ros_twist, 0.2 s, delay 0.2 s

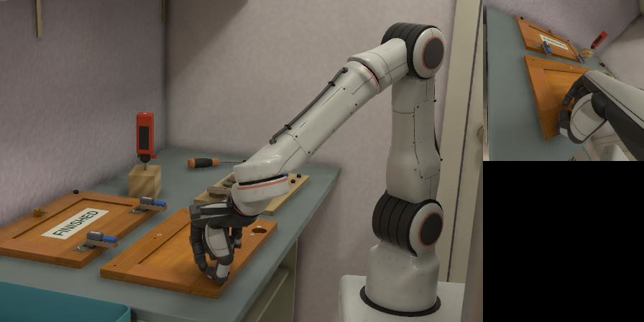R 455 149 814, 7 -8 -99, 53 -84 10, 1, tips 24 51 151, 26 85 155, 9 62 101, -14 57 90, -30 56 81. Camera 274 1383 1391, 10 -96 -26, -99 -11 3

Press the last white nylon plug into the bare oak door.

twist: {linear: {x: 0.003, y: 0.000, z: 0.066}, angular: {x: 0.00, y: 0.00, z: 0.00}}
gripper: {position: 0.006}
thumb: {thumb_x: -0.003, thumb_y: -0.010, thumb_z: 0.003}
index: {index_x: -0.004, index_y: 0.016, index_z: 0.002}
middle: {middle_x: -0.005, middle_y: 0.000, middle_z: 0.009}
ring: {ring_x: 0.000, ring_y: -0.001, ring_z: 0.019}
little: {little_x: -0.004, little_y: -0.004, little_z: 0.010}
